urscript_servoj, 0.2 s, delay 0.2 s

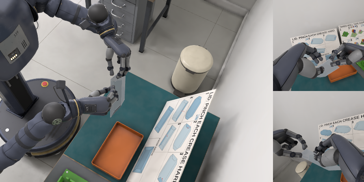R joints 55 35 -40 113 60 -47 72, 555 2 261, 2 90 -43, 97 8 23, 0, tips 15 41 124, 23 51 125, 6 52 124, -10 42 56, -22 42 51. L joints 61 21 -25 119 44 -95 61, 545 56 288, 22 -55 -80, -96 0 -27, 15, tips 15 -31 124, 24 -62 125, 6 -61 125, -10 -41 63, -22 -40 57. Torso joints 585. Base. Camera 776 -399 1091, -14 46 -87, 89 45 9
servoj([0.9589, 0.6078, -0.7003, 1.9799, 1.0522, -0.8233, 1.2621]) # right
rq_move(255) # right
set_thumb([0.015, 0.041, 0.124]) # right
set_index([0.023, 0.051, 0.125]) # right
set_middle([0.006, 0.052, 0.124]) # right
set_ring([-0.010, 0.042, 0.056]) # right
set_little([-0.022, 0.042, 0.051]) # right
servoj([1.0584, 0.3738, -0.4435, 2.0818, 0.7640, -1.6586, 1.0642]) # left
rq_move(214) # left
set_thumb([0.015, -0.031, 0.124]) # left
set_index([0.024, -0.062, 0.125]) # left
set_middle([0.006, -0.061, 0.125]) # left
set_ring([-0.010, -0.041, 0.063]) # left
set_little([-0.022, -0.040, 0.057]) # left
set_torso([0.585])
set_base([0.000, 0.000, 0.0000])

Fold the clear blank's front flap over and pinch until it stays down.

servoj([0.9101, 0.6200, -0.6726, 1.9574, 1.1397, -0.7450, 1.2196]) # right
set_thumb([0.020, 0.078, 0.102]) # right
set_index([0.018, 0.032, 0.115]) # right
set_middle([0.004, 0.036, 0.114]) # right
set_ring([-0.010, 0.042, 0.057]) # right
set_little([-0.021, 0.041, 0.052]) # right
servoj([0.9860, 0.4257, -0.2549, 2.0705, 0.9685, -1.6240, 1.0300]) # left
set_thumb([0.015, -0.032, 0.124]) # left
set_middle([0.007, -0.062, 0.126]) # left
set_ring([-0.010, -0.041, 0.066]) # left
set_little([-0.021, -0.040, 0.059]) # left
set_base([0.000, 0.000, -0.0002])
